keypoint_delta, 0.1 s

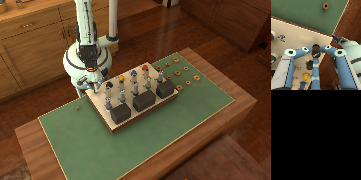R -196 894 759, 0 100 0, -37 0 93, 26, tips 0 -21 146, 18 10 146, -19 10 146. Base. Camera 999, 2 77 64, 100 -3 0

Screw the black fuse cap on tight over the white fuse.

R500500501501499495498499503t500499500i501500500m499501500
